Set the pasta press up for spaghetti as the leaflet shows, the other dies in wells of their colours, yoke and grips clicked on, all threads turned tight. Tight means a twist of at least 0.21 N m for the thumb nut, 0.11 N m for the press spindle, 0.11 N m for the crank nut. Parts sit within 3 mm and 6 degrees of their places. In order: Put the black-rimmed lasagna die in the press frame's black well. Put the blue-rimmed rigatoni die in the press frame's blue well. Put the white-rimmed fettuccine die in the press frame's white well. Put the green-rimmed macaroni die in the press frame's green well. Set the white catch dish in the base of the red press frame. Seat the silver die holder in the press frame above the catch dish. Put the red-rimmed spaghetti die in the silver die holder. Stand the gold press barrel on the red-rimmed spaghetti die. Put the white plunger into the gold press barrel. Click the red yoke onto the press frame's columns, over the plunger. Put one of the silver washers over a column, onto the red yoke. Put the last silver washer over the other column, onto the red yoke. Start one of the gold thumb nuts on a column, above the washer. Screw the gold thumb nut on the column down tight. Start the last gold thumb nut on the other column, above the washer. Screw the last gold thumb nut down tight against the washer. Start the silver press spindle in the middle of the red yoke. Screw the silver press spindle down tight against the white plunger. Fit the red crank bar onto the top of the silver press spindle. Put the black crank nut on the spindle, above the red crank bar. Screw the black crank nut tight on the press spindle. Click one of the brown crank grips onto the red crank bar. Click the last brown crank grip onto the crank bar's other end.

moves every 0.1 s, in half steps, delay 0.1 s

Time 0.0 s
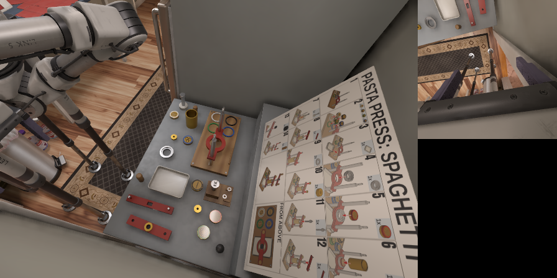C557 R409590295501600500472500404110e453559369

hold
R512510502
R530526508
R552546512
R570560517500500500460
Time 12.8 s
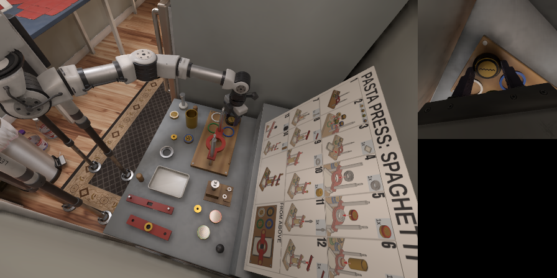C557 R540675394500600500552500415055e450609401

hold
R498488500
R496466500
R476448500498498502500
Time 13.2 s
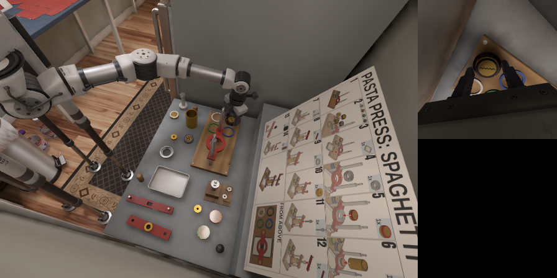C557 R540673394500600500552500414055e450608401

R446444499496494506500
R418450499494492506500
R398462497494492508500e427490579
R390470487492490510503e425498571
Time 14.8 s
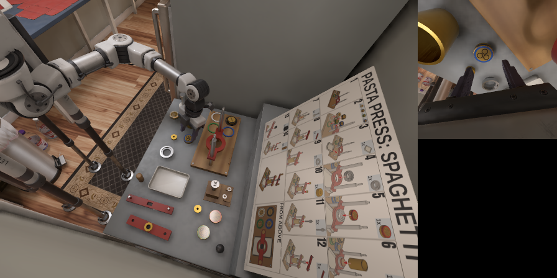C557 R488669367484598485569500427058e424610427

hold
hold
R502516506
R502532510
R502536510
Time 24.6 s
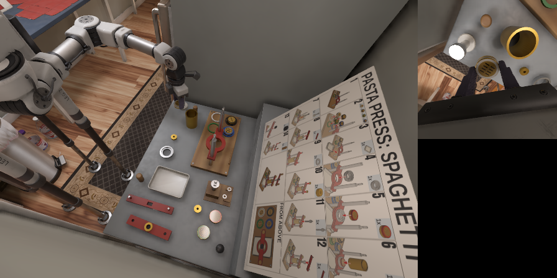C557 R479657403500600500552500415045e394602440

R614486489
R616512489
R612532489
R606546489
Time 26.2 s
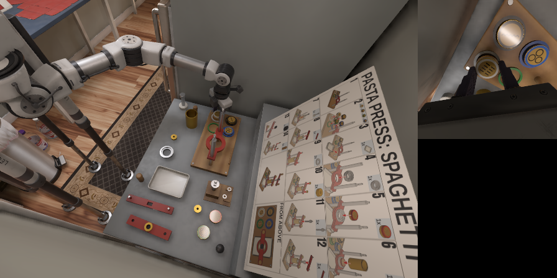C557 R523671399500600500552500415045e435607419

R500510500
R500510500
R500510500
R500508500
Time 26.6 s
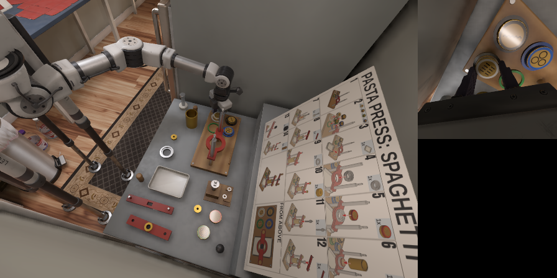C557 R523673399500600500552500415045e435608419

R500504500
hold
hold
R498502500500500500510
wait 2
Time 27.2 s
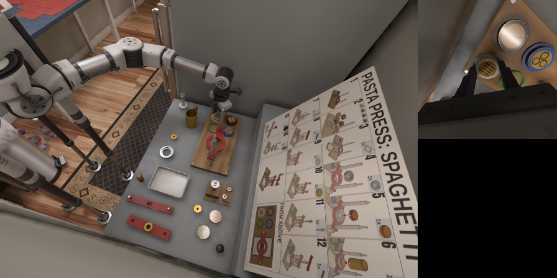C557 R523674399500600500552500415045e435608419

R500502500
hold
hold
R500486500
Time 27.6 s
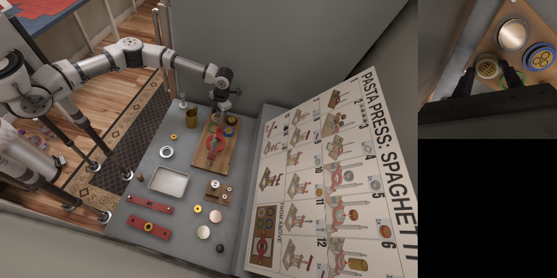C557 R523674399500600500552500415055e435609419

R500460500
R490436490500500502500
R476422474
R458428454498500502503
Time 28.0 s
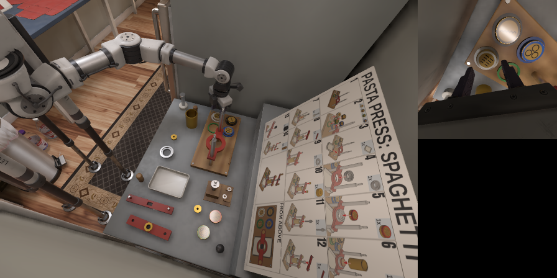C557 R521665397500600500552500415055e435605419

R437450433496500504500e474482522
R423476421e470498524
R419498415498500504500
R417508411496500506500
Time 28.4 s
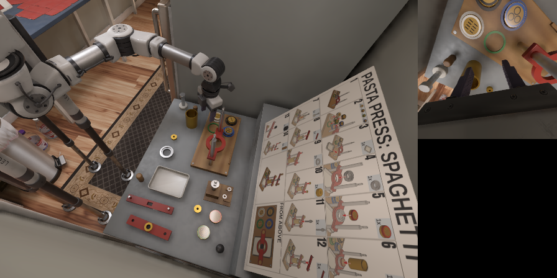C557 R507655383498600499552500415058e429600424

R417512411496500506500
R417512411496500506500
R415512411496500506500
R419514409496500506500
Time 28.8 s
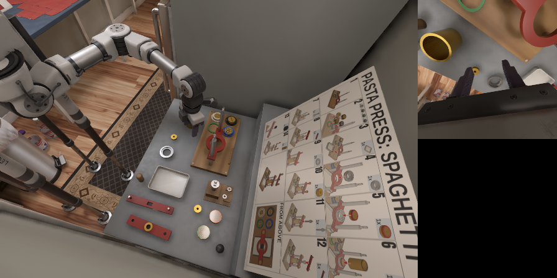C557 R489658364494600497552500415058e426601426

R427514403494500506500
R445514395494500508500
R467514388
R493516384498500506500
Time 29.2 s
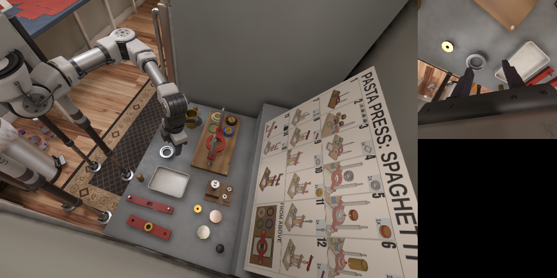C557 R475661343490599494552500415058e430603423

R519516386496500506500e577522423
R539514390496500506500
R551514394496500504500
R557512397496500502500
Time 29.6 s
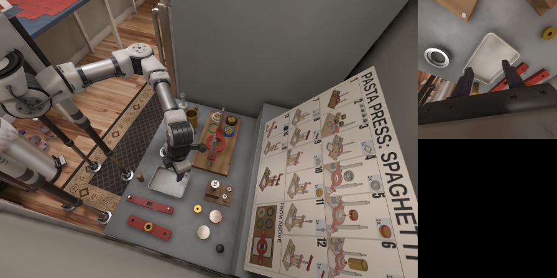C557 R480664318486599492552501415058e447606406

R559512397498500502500
R559514397498500504500
R559514399
R559512401496500502500
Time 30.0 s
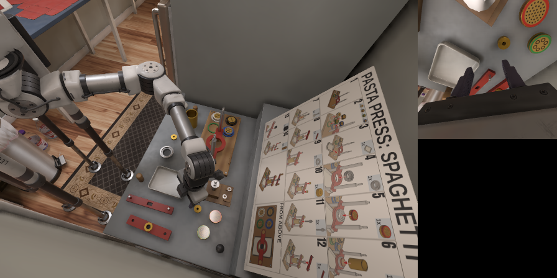C557 R492667295482598491552501415058e459608383

R557512403
R551510416498500500500
R539508436
R524504462
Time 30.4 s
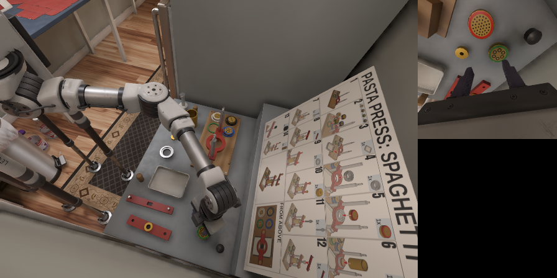C557 R503669275480597489552501415058e464610359

R512502486
hold
hold
R500500500
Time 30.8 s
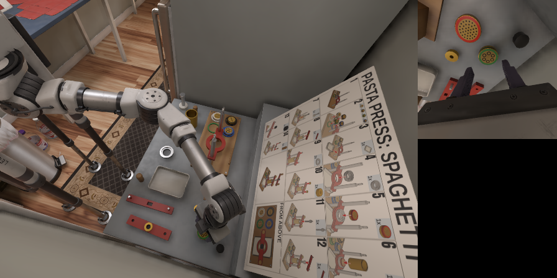C557 R505669272481597489552500415058e465610352

R500510498
R502524498
R502534496
R502534496
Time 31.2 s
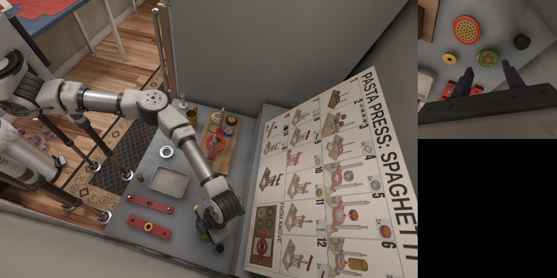C557 R505673272481597488552500415058e465611352

R502528498
R500522500
R500514500
R500506500
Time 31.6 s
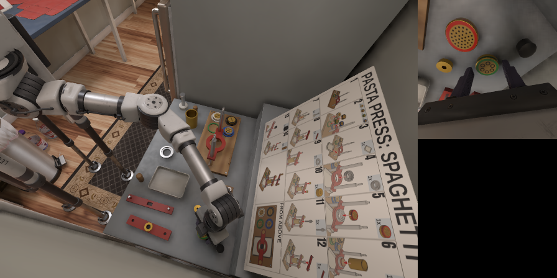C557 R506678271481597488552500415058e464614351

hold
R500500500500500500472
hold
hold
hold
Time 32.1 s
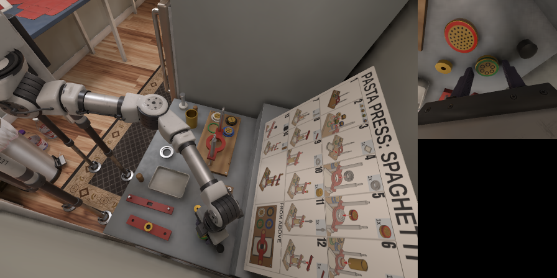C557 R506679271481597488552500415054e464614351

hold
hold
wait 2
R500480504
R496462512
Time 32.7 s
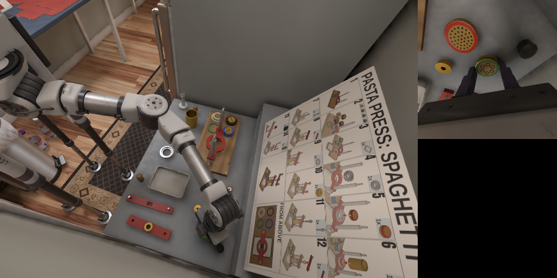C557 R506678271481597489552500415045e464614351

R486450536
R473446562
R467444584
R461446598
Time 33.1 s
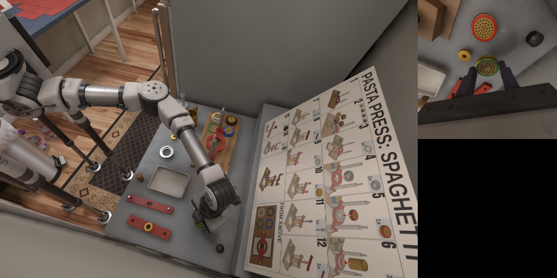C557 R502668281482598488552500415045e464610361

R459448604500500502500
R457448604
R457450606e459486602
R459450606500500502500
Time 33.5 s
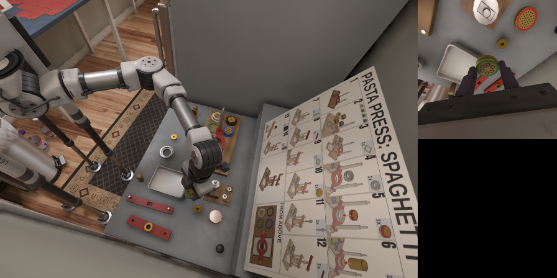C557 R493657304482598489552500415045e459605385

R469448608
R481446610
R499446610500500502500
R515446608
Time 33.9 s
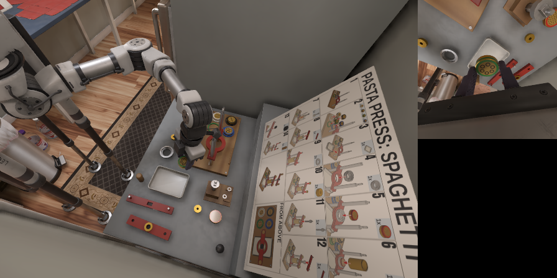C557 R487646327482598489552500415045e448601405

R535446606e464452538
R549448600e472442524
R557450599e482440510
R561452595e490446500
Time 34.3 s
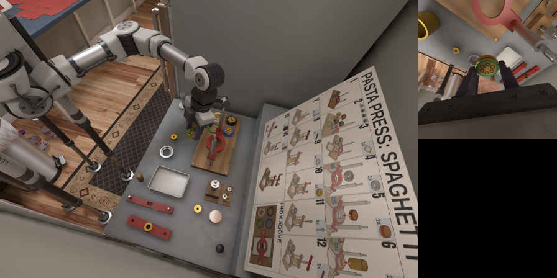C557 R495635349481597488552500415045e440592414

R563452595e496450492
R563456595e502454484
R561474591e510470480
R557502585
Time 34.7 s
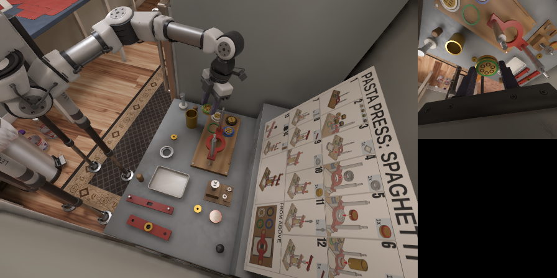C557 R509625370481597488552500415045e438581413

R543544564
R530580544502500500500
R516606522
R504618506
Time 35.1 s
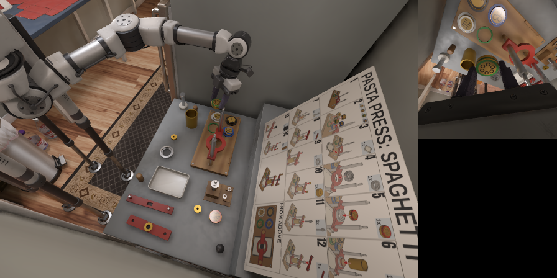C557 R518636382481597488552500415045e442585410

R500620498
R498612498
R498590498
R498562500
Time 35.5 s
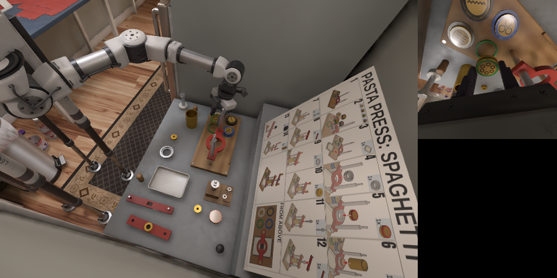C557 R518661383481597488552500415045e442598412

R500532500
hold
hold
hold
R498510498
